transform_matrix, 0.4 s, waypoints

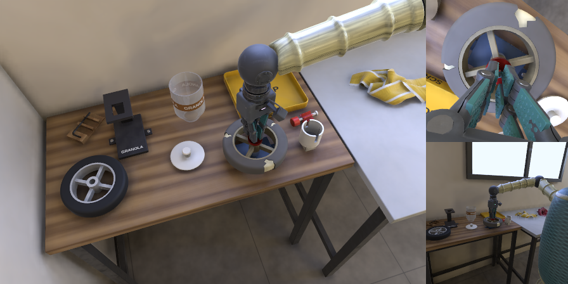R 664 -229 900, -1 1 -100, 26 97 0, 8. Camera 349 189 1612, 43 -37 -82, -71 -70 -6
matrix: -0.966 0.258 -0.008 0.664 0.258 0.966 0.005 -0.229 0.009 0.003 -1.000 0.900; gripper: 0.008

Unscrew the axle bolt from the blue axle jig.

matrix: -0.933 -0.361 -0.005 0.665 -0.361 0.933 0.006 -0.223 0.003 0.007 -1.000 0.900; gripper: 0.019
